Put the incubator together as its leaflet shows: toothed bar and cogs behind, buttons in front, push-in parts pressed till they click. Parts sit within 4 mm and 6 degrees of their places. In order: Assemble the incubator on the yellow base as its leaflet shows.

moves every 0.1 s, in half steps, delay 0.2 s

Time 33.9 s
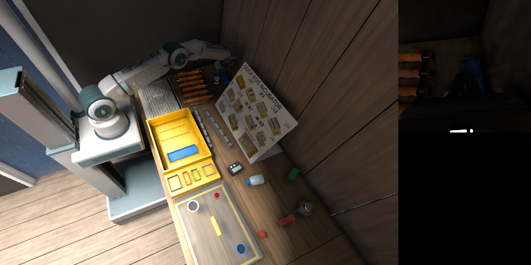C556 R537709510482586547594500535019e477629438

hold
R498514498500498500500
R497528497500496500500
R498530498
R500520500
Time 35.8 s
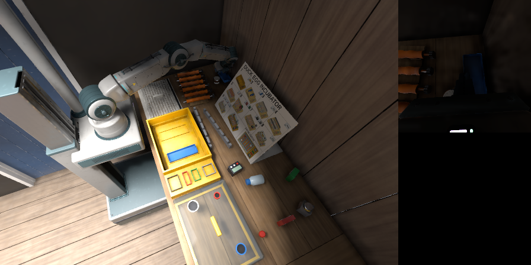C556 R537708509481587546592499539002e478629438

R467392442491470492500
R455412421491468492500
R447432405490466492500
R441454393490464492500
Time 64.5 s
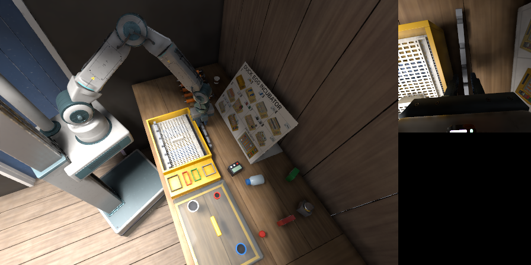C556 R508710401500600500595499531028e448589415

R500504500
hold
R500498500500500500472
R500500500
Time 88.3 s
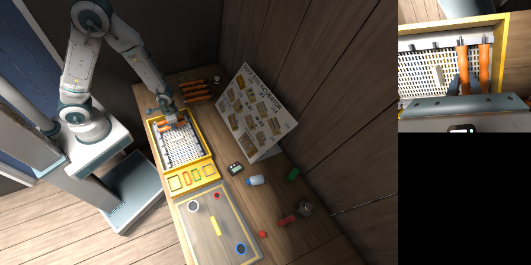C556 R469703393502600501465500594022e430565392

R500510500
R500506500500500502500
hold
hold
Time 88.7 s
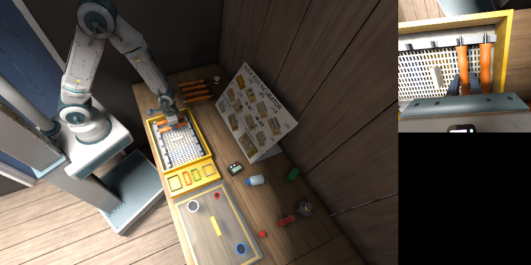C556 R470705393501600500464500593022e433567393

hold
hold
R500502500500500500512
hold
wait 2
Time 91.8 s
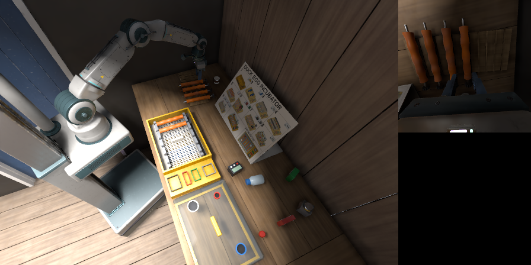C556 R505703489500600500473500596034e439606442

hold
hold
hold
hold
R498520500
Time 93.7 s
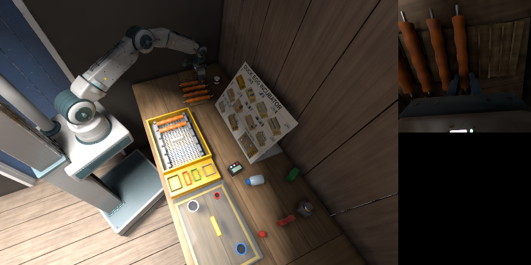C556 R505714490500600501474500596022e442615444

R495426466500498498500
R490420439
R485430415500498498500
R481452398500498498500
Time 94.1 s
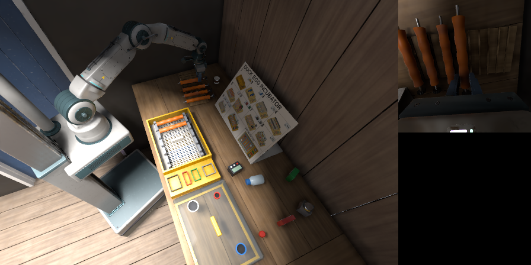C556 R504705487501600501473500596022e440606442

R479470389500496498500
R479482385
R480488383500496500500
R482492384500496498500
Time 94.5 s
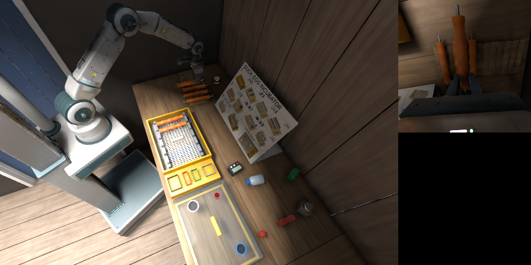C556 R500694466503600502471499596022e435586430

R479492385
R479492385498498498500
R479492385498496498500
R480492383500496498500
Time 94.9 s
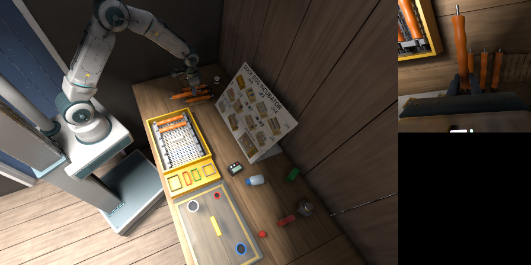C556 R496692441505600503469499595022e432575417

R480492383500496498500
R480492383500498498500
R479494385500498498500
R481496388500498498500
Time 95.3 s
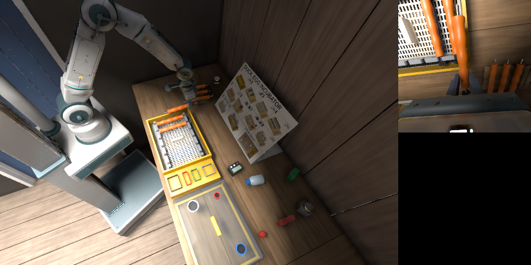C556 R491691416507600503466499594022e429567403

R482508400498498498500
R486522421
R493528454
R498526481500500500500
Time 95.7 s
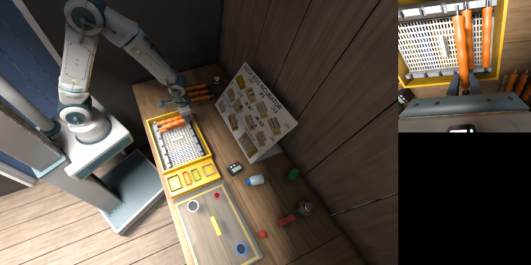C556 R487690393509600504465500594022e428563390

R498516498e513508505
hold
hold
hold
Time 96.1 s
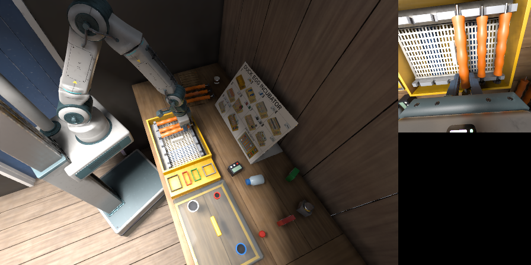C556 R486696386509600503465500594022e431565388

hold
R500502500
R502506500
R502510500
R502512502500498502500
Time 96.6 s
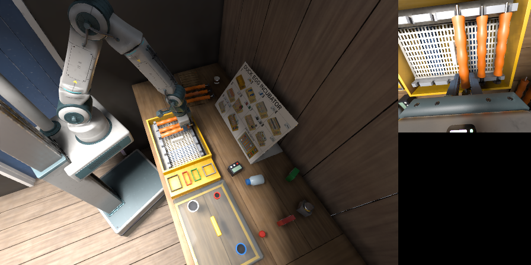C556 R486696386509600503465500594022e431565388

R500510502
R498508500500500500500
R495506497
R493506496500500500500
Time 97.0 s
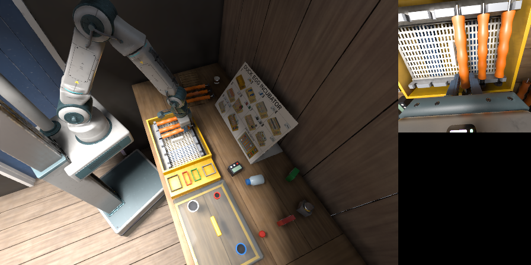C556 R486698387508600503464500593022e433566388

R496508499499500504500
R500510500497500505500
R502512500496500507500
R500512500496500507500
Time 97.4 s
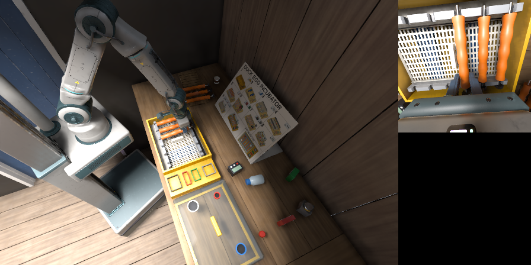C556 R485700386507600503464500593022e434567388

R500510500
R500510500500500502500
R502512500500500502500
R502512500499500504500
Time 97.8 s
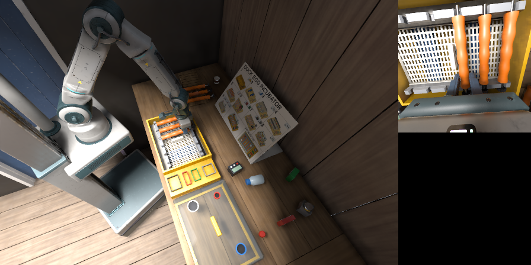C556 R485702386503600501464500593022e437569391

R502510502
R500508500
R500504500
hold
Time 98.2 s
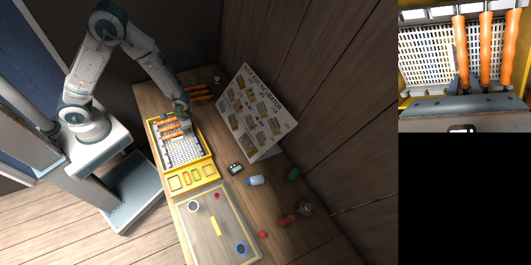C556 R485705386500600500464500593022e439571391

hold
hold
R500500500500500500500
hold
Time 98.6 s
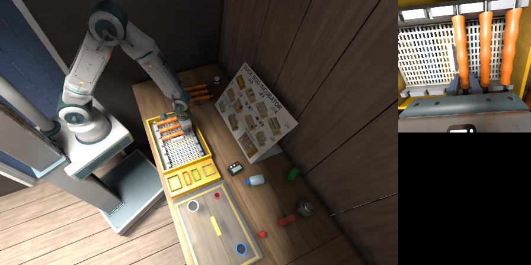C556 R485705386501600500464500593022e439571391

hold
hold
R500500500500500500512
hold
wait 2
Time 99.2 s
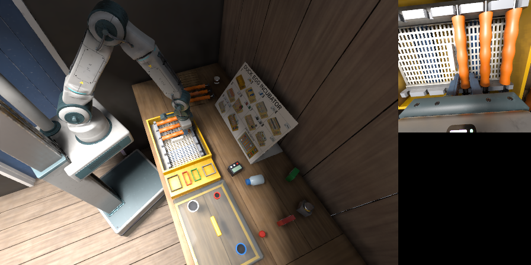C556 R485704386501600500464500593031e439571391

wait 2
R500484500
R501466504
R505448524
R510444549500502500500
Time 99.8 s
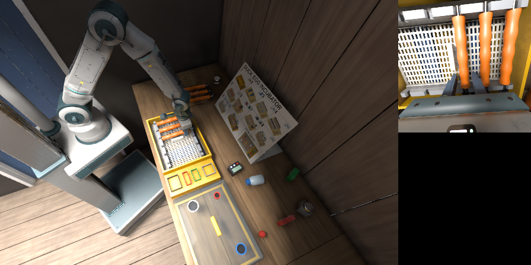C556 R486703386500600500464500593034e439570391

R519466584
R524492607500502500505
R528508618500504500500
R528510620500504500500
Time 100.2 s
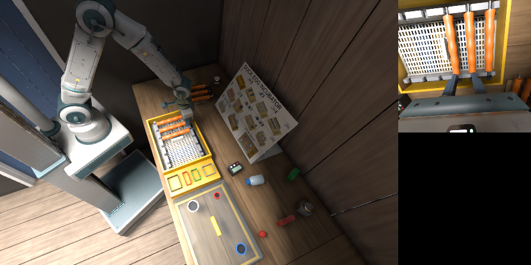C556 R488693397501600501465500594034e432567396

R528510620500504500500
R528510620500504500500
R528510620500504500500
R528510620500504500500
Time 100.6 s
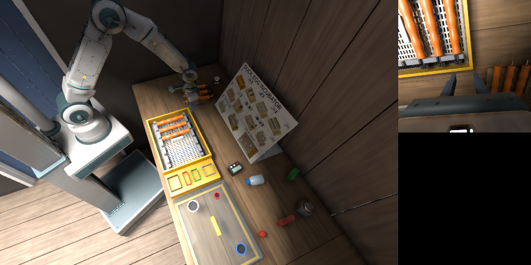C556 R494695422501600500468500595039e434573410

R528510620502504500500
R528510620502504500500
R528510620500504498500
R527514616500504498500
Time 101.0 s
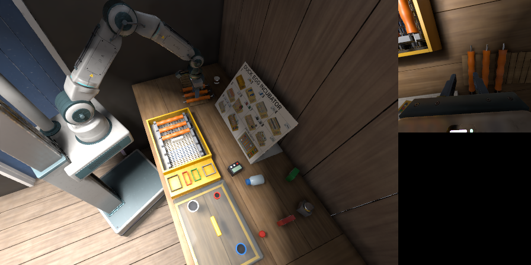C556 R500697448500600500471500596039e437583424

R523522603
R519532582502502500500
R512536548
R505532517
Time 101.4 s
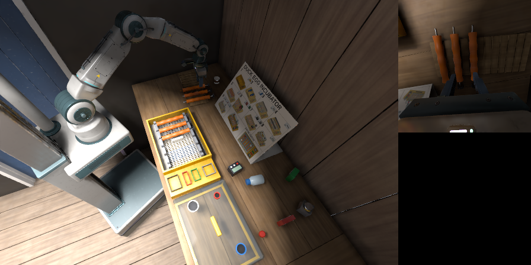C556 R506700473500600500473500596039e440598435

R502516500
R500504498
hold
hold
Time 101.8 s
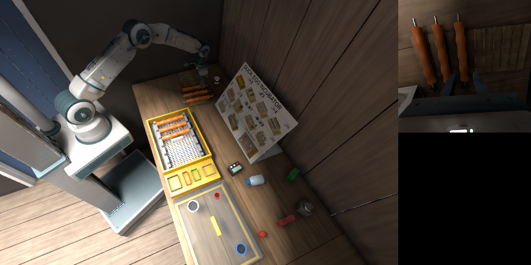C556 R508706479500600500473500596039e442606439

hold
R500520498
R500540498
R500542498
R500528500
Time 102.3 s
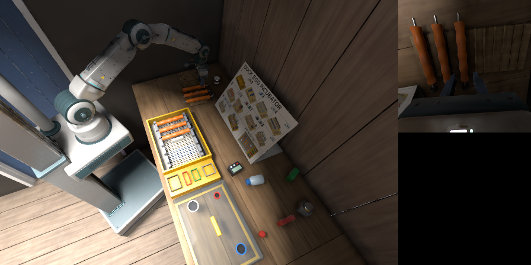C556 R508708479500600500473500596039e442606439

R498514500
R500504500
hold
R500498500500500500474
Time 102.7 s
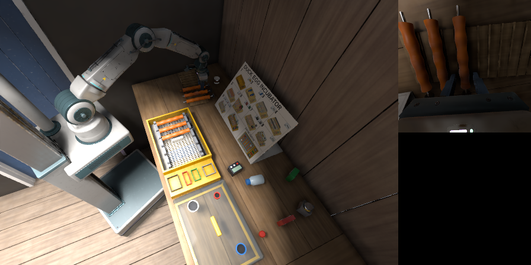C556 R508715479500600500473500596039e444610440

hold
hold
hold
hold
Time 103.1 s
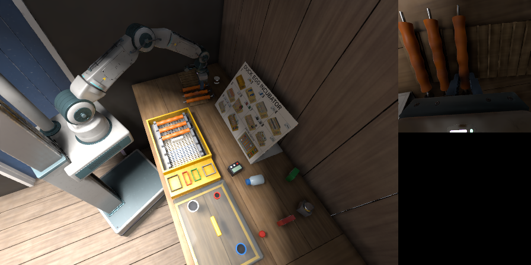C556 R508715479500600500473500596023e444610440

hold
R499476496
R499452485
R493438456500498498500
R488438424
R484448401500498498500
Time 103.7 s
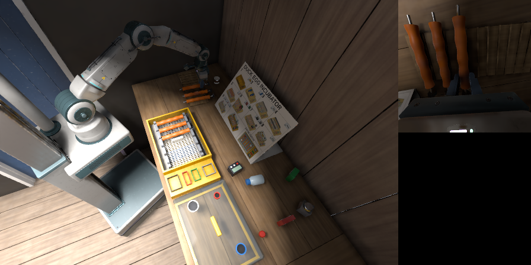C556 R508710478500600500473500596022e443606439

R483464388500498498500
R481476386500496500500
R481480386500496500500
R481480386500498498500
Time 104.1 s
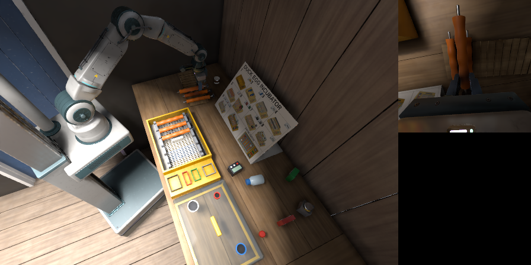C556 R504699458503600501472499596022e439588428

R481478386498498498500
R481478386498496498500e481456445
R481480386500496498500e481460443
R481480386500496498500
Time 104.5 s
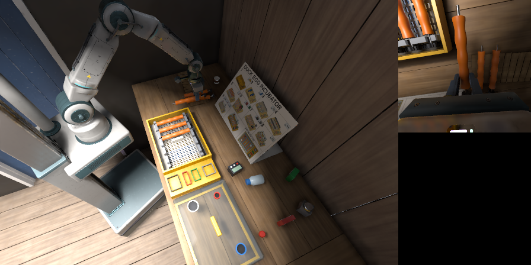C556 R500695433504600502470499595022e436576414

R482478384500498498500
R481478386500498498500
R481480386500496498500
R481484386
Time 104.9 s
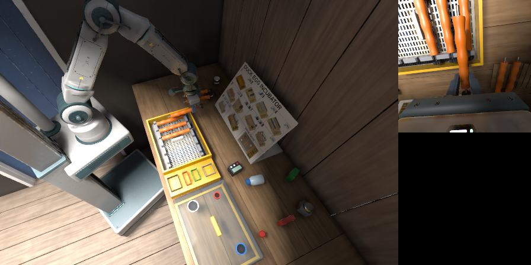C556 R496690409506600503467500594022e432568401

R482494390500498498500
R487518409
R490540432498498500500
R495544464498498500500
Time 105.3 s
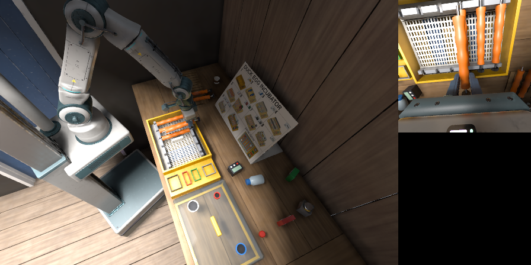C556 R492687384508600504465499594022e429563388

R499534487
R498518498
hold
hold
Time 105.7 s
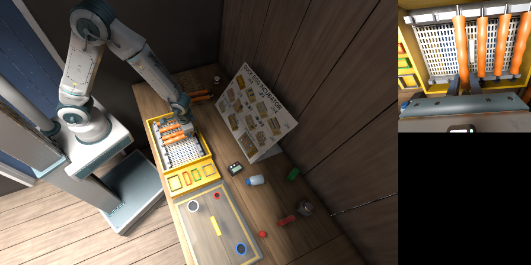C556 R490695375508600503464500593022e434566383

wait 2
R502502500
R502506500
R500510500
R500510500
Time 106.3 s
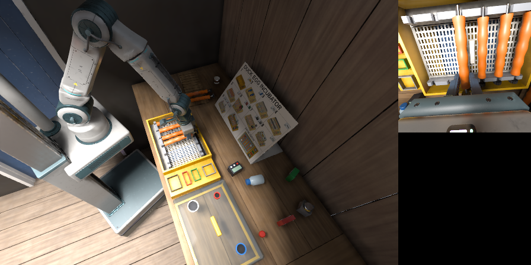C556 R490696375508600503464500593022e435567383

R498510500
R496508499
R492506498
R494506499499500504500
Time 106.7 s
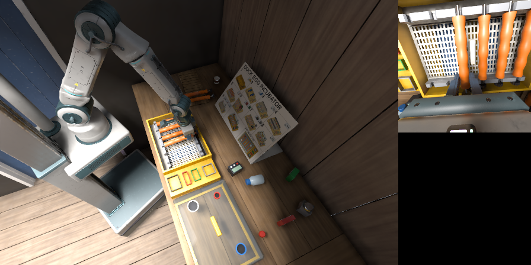C556 R490698375508600503464500593022e436568383

R498508500499500506500
R502510500496500507500
R500512498496500507500
R500512500
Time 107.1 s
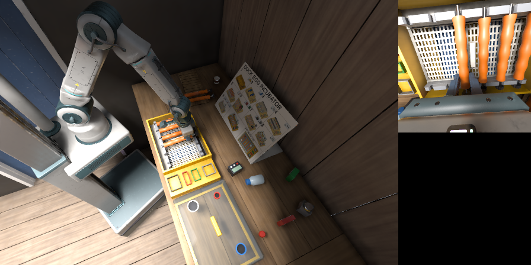C556 R489700375506600503464500593022e437569383

R502510502499500504500
R502510502
R502512500500500502500
R500512500500500502500
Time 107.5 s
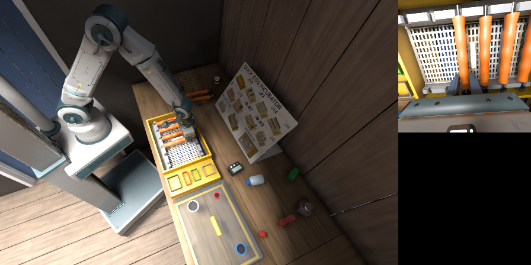C556 R489702375502600501464500593022e440571385

R500510500
R500506500500500502500
hold
R500502500
